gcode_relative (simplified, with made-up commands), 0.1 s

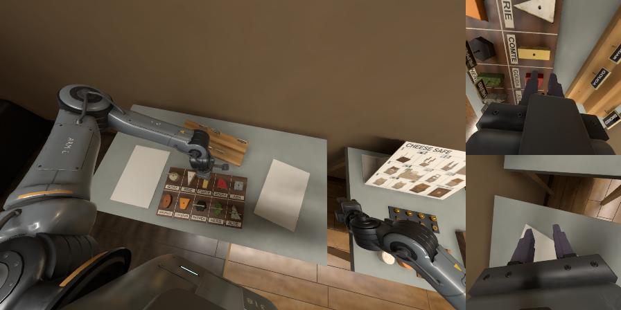R 408 -374 215, 49 -17 -86, -77 -54 -34, 36. L 347 200 120, 0 0 -100, 99 11 0, 22. Base. Head 22 69. Camera 212 21 865, 34 13 -93, 37 -93 0

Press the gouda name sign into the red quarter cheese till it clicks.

T2 G91 G1 X27.8 Y2.3 Z-3.3 A0.0 B0.1 C-1.6 S21.9
